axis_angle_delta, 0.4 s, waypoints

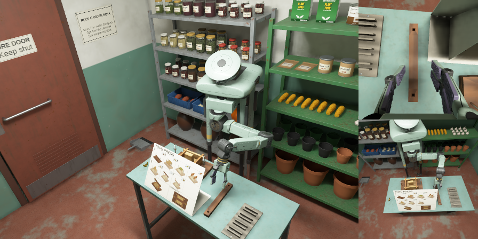R 690 186 911, 34 -5 -94, -15 -99 0, 60. Base. Camera 1753 653 2105, -71 -46 -53, -49 86 -10

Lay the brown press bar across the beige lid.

position: 4.1 1.7 -3.8; rotation: 0.44 -0.89 -0.10 0.8
base: 0.0 0.0 0.0
